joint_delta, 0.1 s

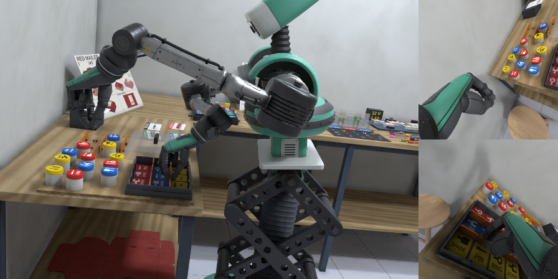R joints 77 -8 -97 105 26 -101 101, 328 198 844, 9 3 -100, 99 14 9, 0, tips 15 39 124, 23 52 125, 6 53 125, -10 43 56, -22 42 51. L joints 81 92 -56 97 105 -71 -21, 477 458 1046, 1 0 -100, -90 43 -1, 0, tips 16 -42 124, 24 -51 125, 7 -51 125, -10 -41 60, -22 -40 54. Torso joints 220. Camera 169 1317 1298, 5 -96 -28, -99 -9 13

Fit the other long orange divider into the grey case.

R500501500500500500500500t500499500i500501500m500501500r500500500l500500500 Lt501497499i499502499m499502499r500500499l501500500
